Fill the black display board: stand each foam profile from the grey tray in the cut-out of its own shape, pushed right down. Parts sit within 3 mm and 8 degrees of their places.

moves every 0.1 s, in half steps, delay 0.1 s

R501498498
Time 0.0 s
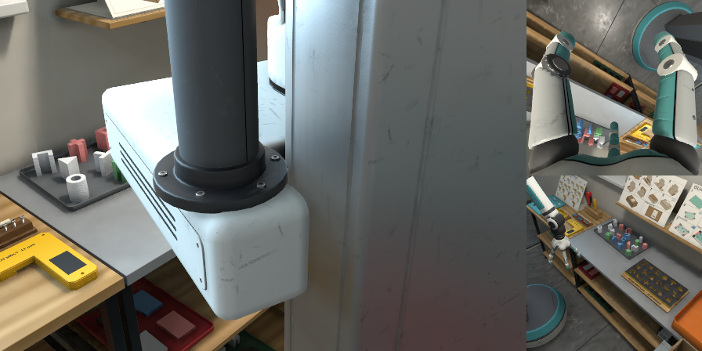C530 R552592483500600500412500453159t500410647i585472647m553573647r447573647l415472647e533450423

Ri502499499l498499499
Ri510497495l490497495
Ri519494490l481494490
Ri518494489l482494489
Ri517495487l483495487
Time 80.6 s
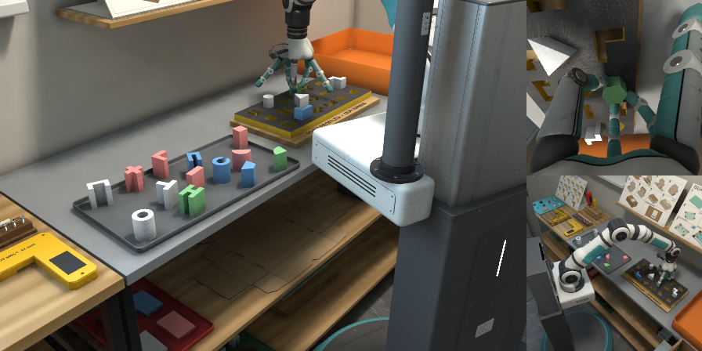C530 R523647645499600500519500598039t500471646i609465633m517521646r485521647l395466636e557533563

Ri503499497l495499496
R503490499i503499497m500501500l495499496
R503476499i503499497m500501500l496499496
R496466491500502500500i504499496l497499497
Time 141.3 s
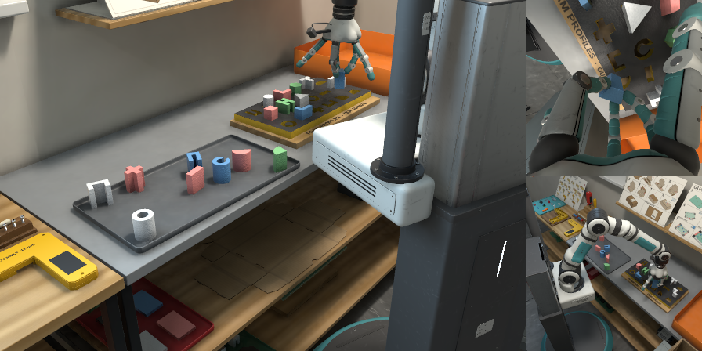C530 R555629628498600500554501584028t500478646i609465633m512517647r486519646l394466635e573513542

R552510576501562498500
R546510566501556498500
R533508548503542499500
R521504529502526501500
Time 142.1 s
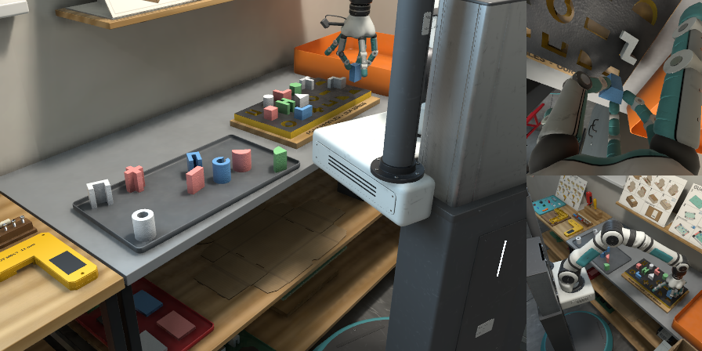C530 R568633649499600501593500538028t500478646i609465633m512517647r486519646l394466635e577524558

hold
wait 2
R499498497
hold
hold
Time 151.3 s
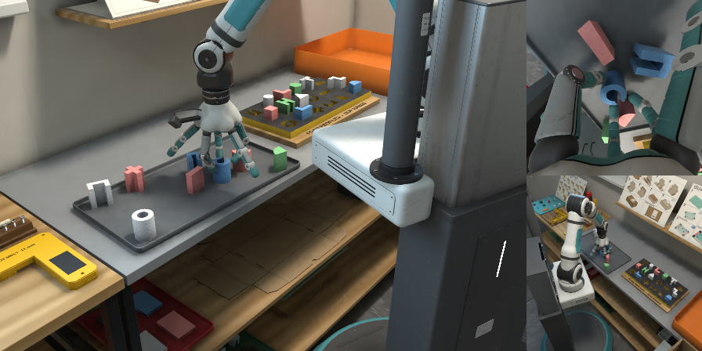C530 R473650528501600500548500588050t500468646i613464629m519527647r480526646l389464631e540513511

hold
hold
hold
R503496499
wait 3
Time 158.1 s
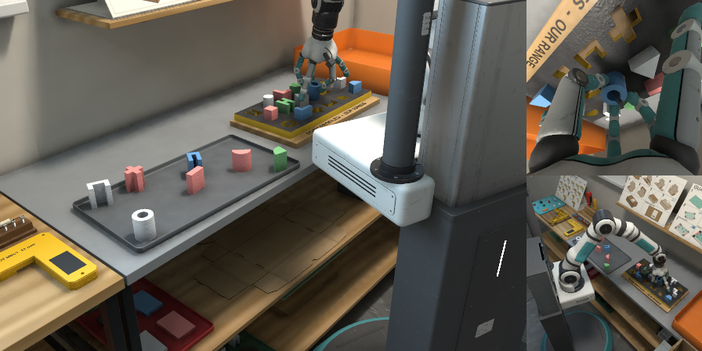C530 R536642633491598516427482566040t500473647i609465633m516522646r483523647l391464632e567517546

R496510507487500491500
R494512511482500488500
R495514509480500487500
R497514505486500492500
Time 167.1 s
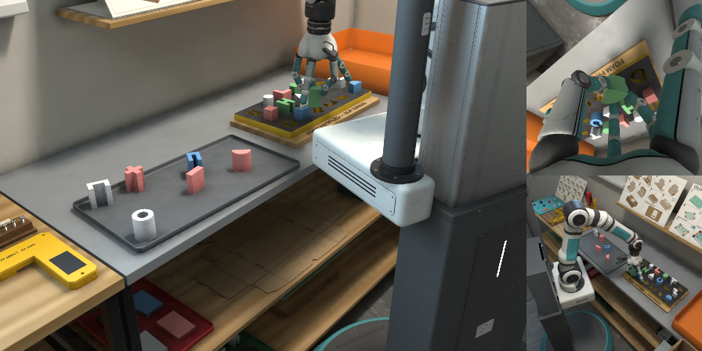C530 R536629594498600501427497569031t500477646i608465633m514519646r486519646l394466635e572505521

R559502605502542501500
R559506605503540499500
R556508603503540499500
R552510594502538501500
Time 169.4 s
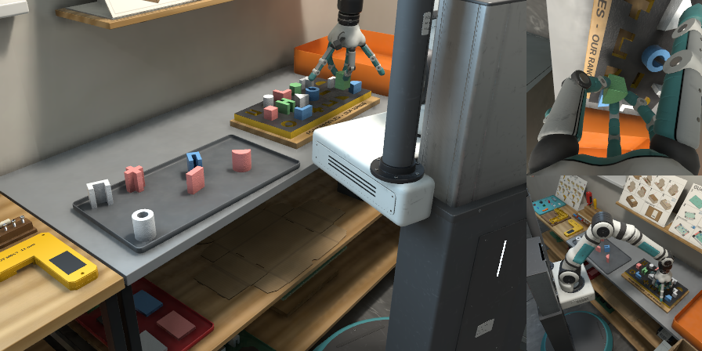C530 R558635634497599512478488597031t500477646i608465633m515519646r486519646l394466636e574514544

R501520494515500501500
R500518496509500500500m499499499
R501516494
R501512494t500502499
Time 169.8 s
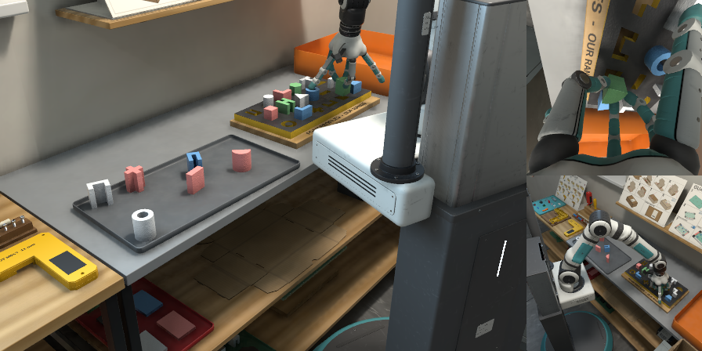C530 R557640634496598520478479595031t500477647i608465633m514519646r486519646l394466636e574514544

R502510492
R503506490
R502504492
R502502496
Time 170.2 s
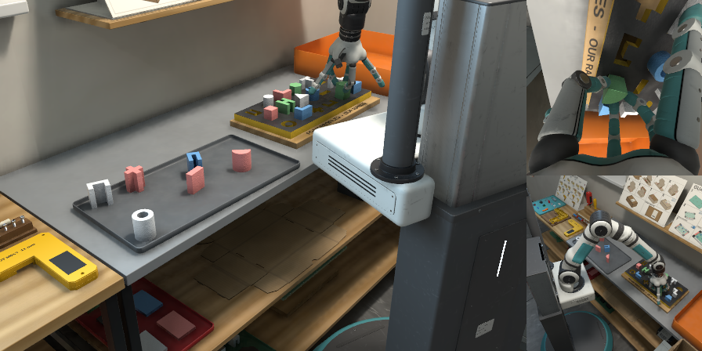C530 R558642632496598520478479595031t500477646i608465633m514519646r486519646l394466636e574514544

R500504500
R500504504491500500500
R501506510482500499500
R502510513478500499500
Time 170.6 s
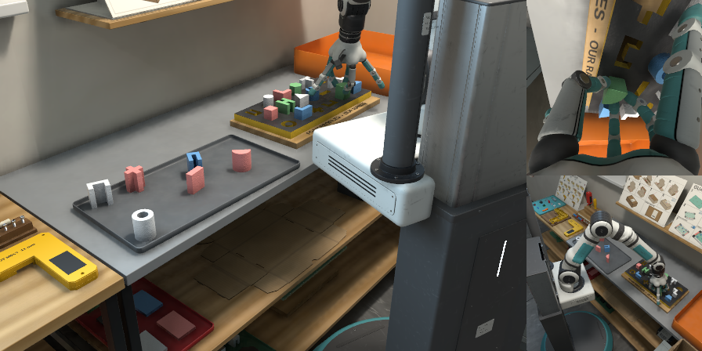C530 R557643633497599516478484596031t500477646i608465633m514519646r486519646l394466636e573516547

R501514512478500499500
R501514507485500499500
R501512503493500501500
R502504501497500501500
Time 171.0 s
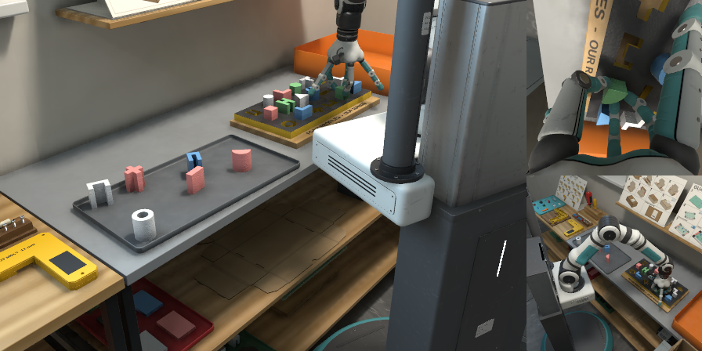C530 R557647635498600502477497597031t500477646i608465633m514519646r486519646l394466636e573521554

hold
R501500498
hold
Rt500501500m500499500
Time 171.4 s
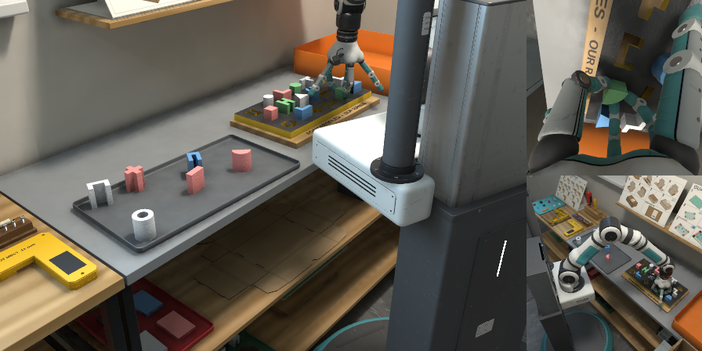C530 R557647635497600502477498597031t500478646i608465633m514519646r486519646l394466636e573522555

hold
Rt500499500m500501500r500501500
Rm500501500r499501500
Rt500499500m501501500r499501500
Rt500498500m501501500r499501500
Rt500497500m502503500r498503500
Rm502502500r498502500
Rt500497500i502499499r498502500l497499498
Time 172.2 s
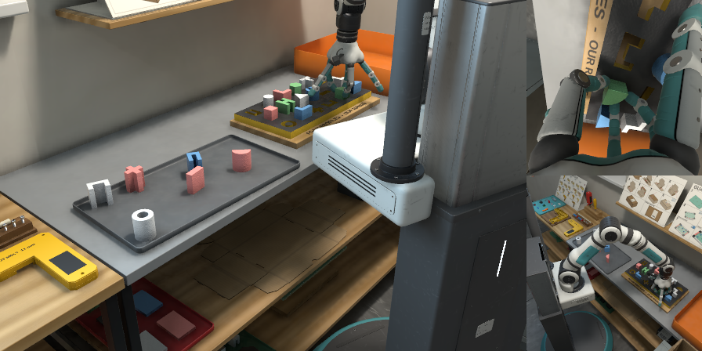C530 R557647635497600502477498597036t500475646i608465633m515521646r485521646l394466636e573522555

Ri503499497l495498496
R500496500l495498495
R500482500i503499497l496499496
R498466495i504499496l497499497
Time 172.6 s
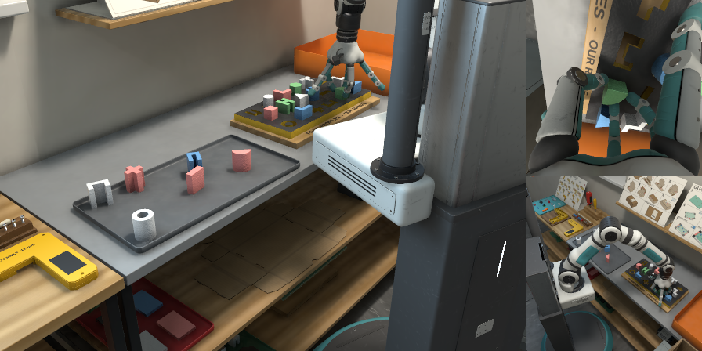C530 R557646635497600502477498597041t500472646i609465633m517523646r483523646l391465633e573521554

R487462482500496500500
R474468463500492500500
R454476439501488498500i502499498
R435484415501482498500l497499497
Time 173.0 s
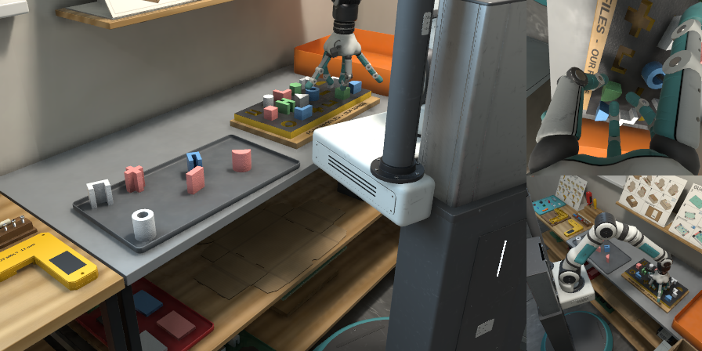C530 R551639627498600502472497596041t500472646i609465633m517523646r483523646l389464631e571516546

R423492402498480499500
R421498398498478499500i504499496
R421500398498478499500l497499497
R419498397499478502500
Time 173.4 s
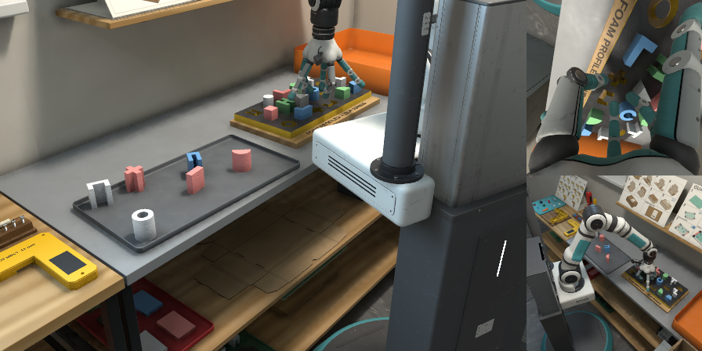C530 R536638608499600502458498591041t500472646i609465633m517523646r483523646l389464631e568511536

R420498396499478502500i502499498
R420498396498478499500l498499498
R419500397498478499500
R421500398497478501500i504499496
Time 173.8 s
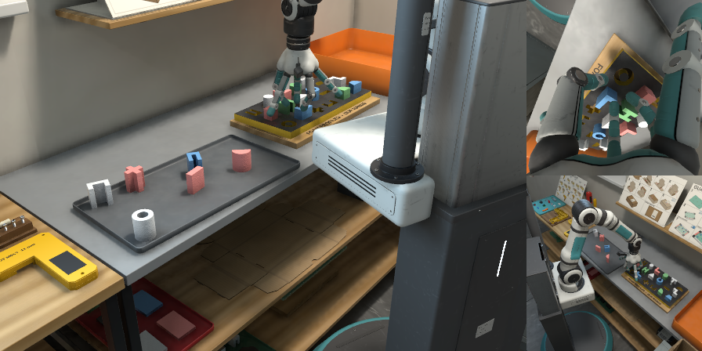C530 R516638582500600502442498582041t500472646i609465633m517523646r483523646l387463629e563507522

R421500398497478501500
R419500397497478501500
R419504397497478501500i502499498
R423508399497478501500l501500500
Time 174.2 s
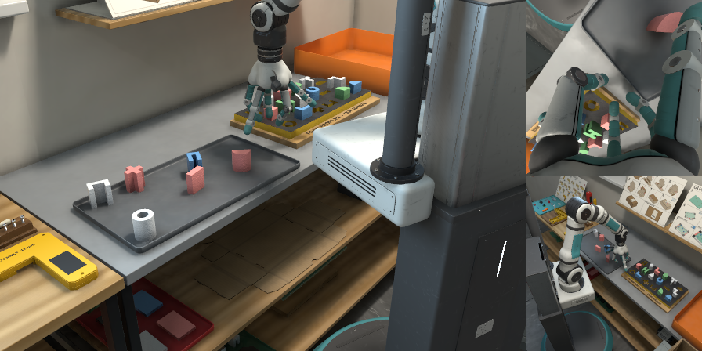C530 R498639559500600501429499571041t500472646i609465633m517523646r483523646l387463629e559506515

R428512407497480501500
R436512420499482502500i504499496l499500499
R454512441499486502500l498499498
R470508463497492501500l498499498
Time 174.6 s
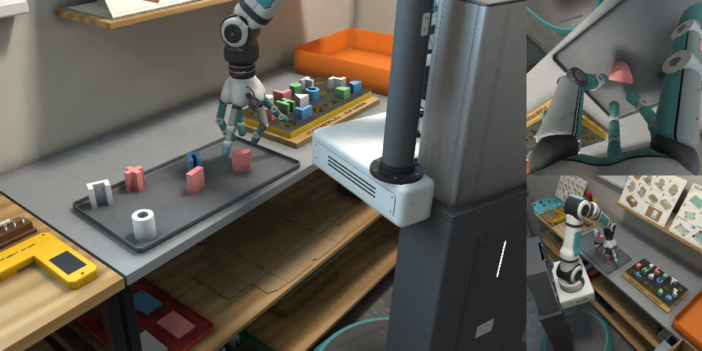C530 R486642542501600501421500561041t500472646i609465633m517523646r483523646l390464632e553507513

R486502483i502499498l497499497
R497500496
hold
Ri504499496
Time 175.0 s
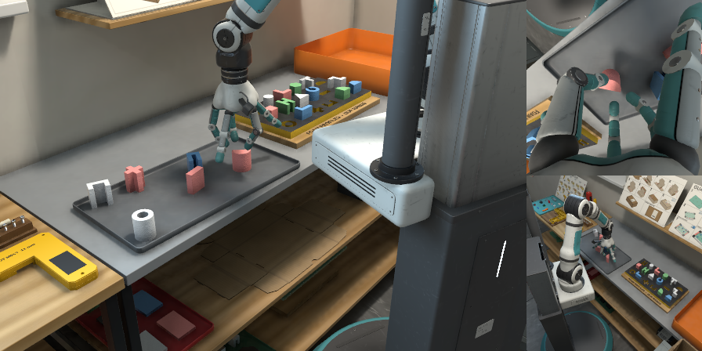C530 R483642539501600500419500559041t500472646i609465633m517523646r483523646l389464631e551508512

hold
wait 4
R504506500
R504514500
R503522499500498500500
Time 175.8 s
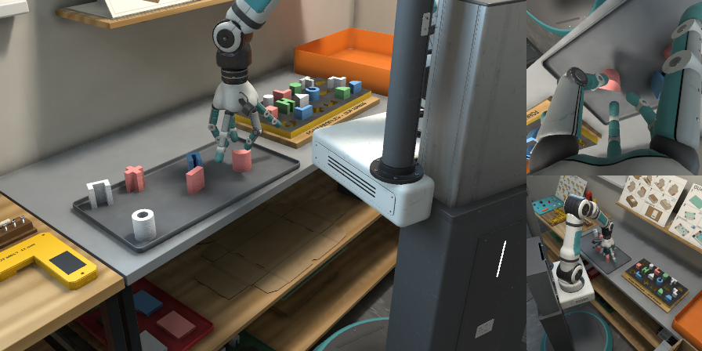C530 R483643539500600500420500559041t500472646i609465632m517523646r483523646l389464631e550508512

R503528499
R503524499
R503516499
R503508499
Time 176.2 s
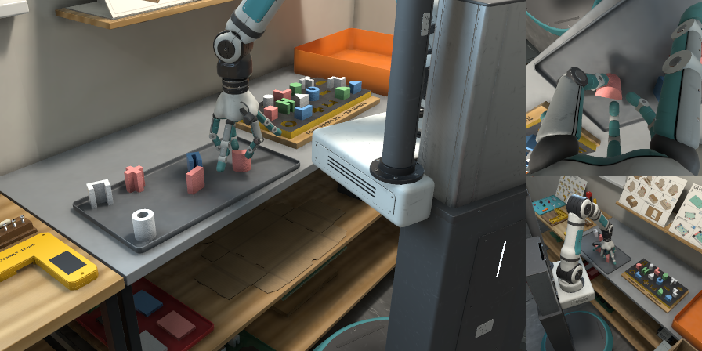C530 R483649539501600500419500559041t500472646i609465632m517523646r483523646l389464631e546510514

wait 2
Rt500501500m499499500r501499500l498500498
Rt500504500m497497500r502497500
hold
Rt500504500m498496500r503497500
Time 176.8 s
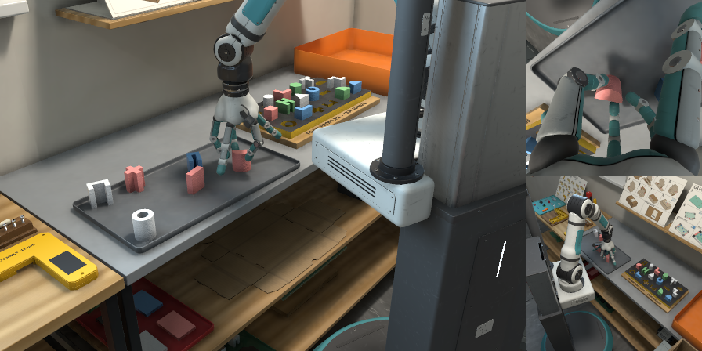C530 R483650539500600500419500559038t500473646i609465632m516522646r484522646l389464631e546511514

Rt500504500m498496500r503497500
Rt500504500m498496500r503496500
Rt500504500m497496500r502496500
Rt500504500m497496500r502496500
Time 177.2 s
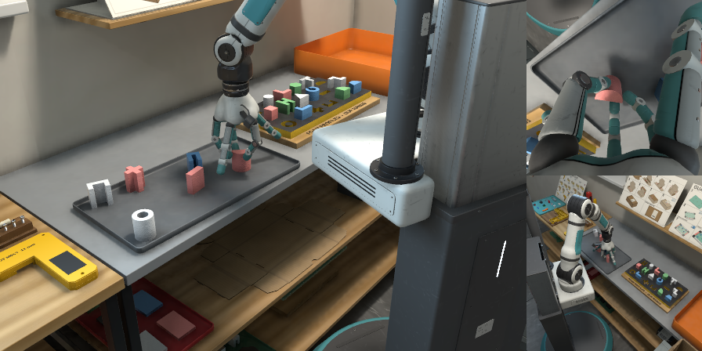C530 R483650539500600500419500559027t500479647i609465632m513517647r487518647l390465632e546511514

Rt500502499i503499497m499499499r501499499l498499498
Ri501499498r501499499l499499499
Ri501500499l500499500
R503488499i501500499m499499499l501500500
R503476499i501500499l501501501
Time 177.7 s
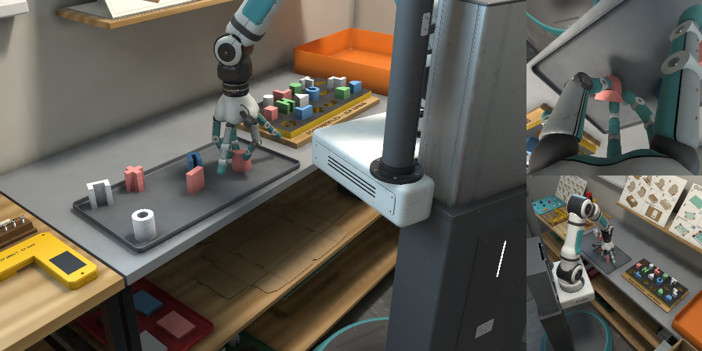C530 R483650539500600500419500559026t500480646i608465634m513517646r488517647l390464632e546511514

R502460501
R502446501l503501503
R503438499l503501502
R503442499l501500501
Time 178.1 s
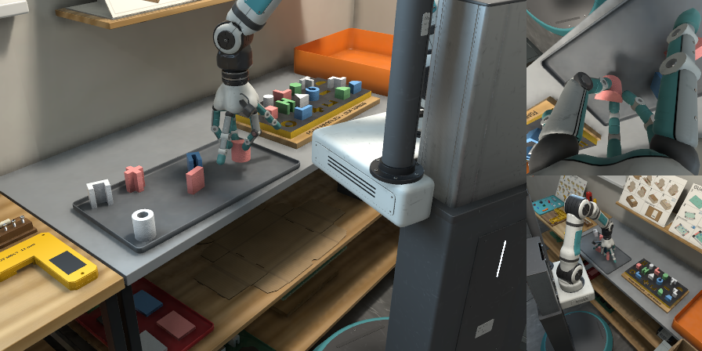C530 R483640539500600500419500559026t500480646i605466636m513517646r488517647l392465633e554507511

R500454500l499500499
R500470500r502499499l497499497
R503486499
R503494499
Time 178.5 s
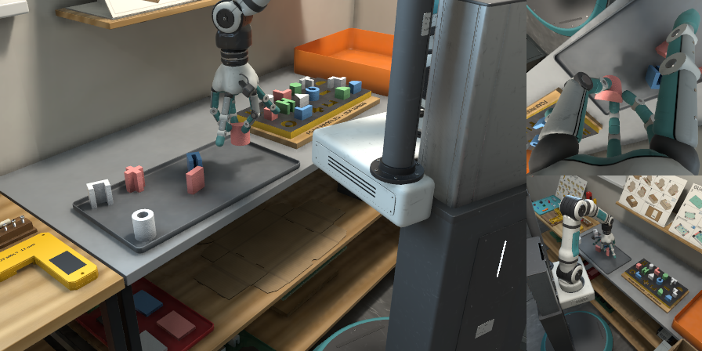C530 R483632539500600500419500559026t500480646i605466636m513517646r488517647l394466635e557506509

Rr501499499
hold
R504498502
R509498514500506500500
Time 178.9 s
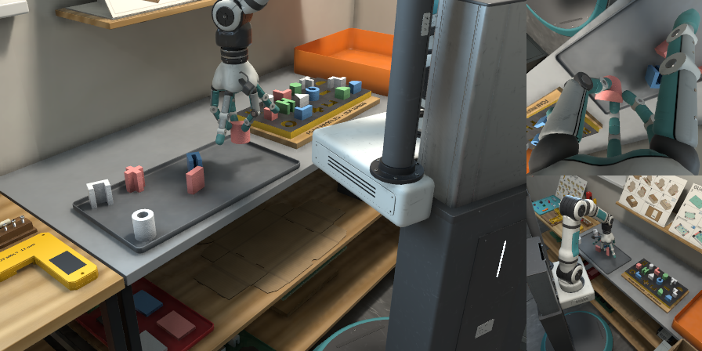C530 R483631539500600500419500559026t500480646i605466636m513517646r488517646l396466637e558506509

R515494531500516500500
R527492555500530500500
R536490576500540500500
R545492593502548501500
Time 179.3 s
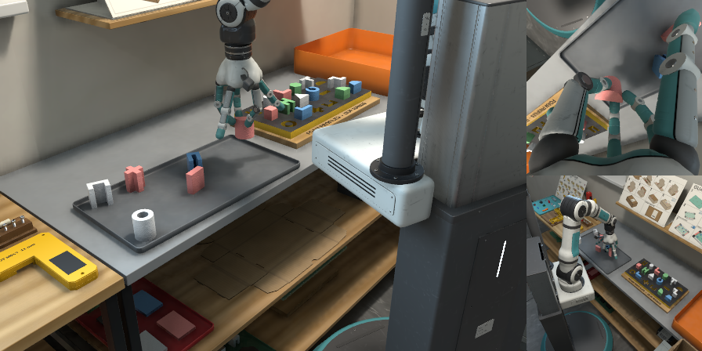C530 R486631546501600500427500568026t500480646i605466636m513517646r488517646l396466637e559505511

R550494602502554501500
R550494606500556500500
R551496607501556498500
R552498605501556498500
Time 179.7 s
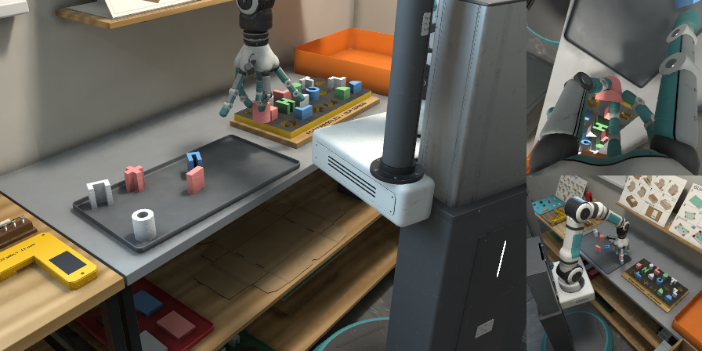C530 R497629571500600499464501593026t500480646i605466636m513517646r488517646l396466637e560507519

R552498605503556499500
R553498608503556499500
R554498606501554498500m498500499
R552498605501554498500
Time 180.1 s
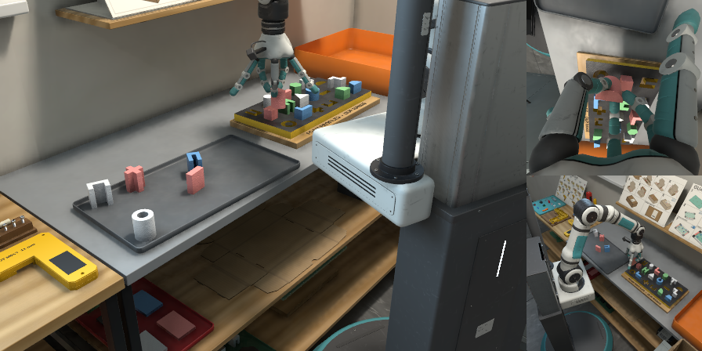C530 R507629592500600499502501600026t500480646i605466636m513517646r488517646l396466637e560509527

R552498605503556499500
R555498605503556499500m499499500
R555498605501556498500
R553500604500556500500
